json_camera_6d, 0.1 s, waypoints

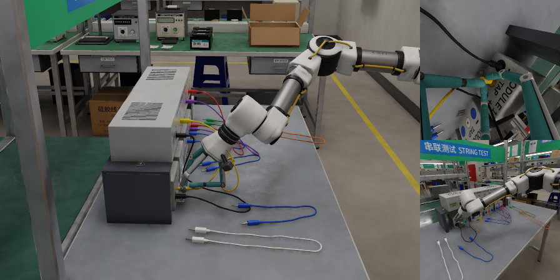R -82 134 1296, -61 70 37, -78 -60 -16, 16, tips 0 -16 168, 7 -10 191, -12 -9 193. Base. Camera 1460, 0 -92 -40
{"arm": {"position": [-0.082, 0.134, 1.296], "rotation": [-0.113, 0.391, -0.913, -0.782, -0.602, -0.161], "gripper": 0.016, "thumb": [0.000, -0.016, 0.168], "index": [0.007, -0.010, 0.191], "middle": [-0.012, -0.009, 0.193]}, "base": [0.000, 0.000, 0.000]}

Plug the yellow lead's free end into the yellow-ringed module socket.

{"arm": {"position": [-0.076, 0.137, 1.298], "rotation": [-0.110, 0.393, -0.913, -0.779, -0.604, -0.166], "gripper": 0.019, "thumb": [0.000, -0.016, 0.168], "index": [-0.014, -0.004, 0.184], "middle": [0.015, -0.006, 0.184]}, "base": [0.000, 0.000, 0.000]}
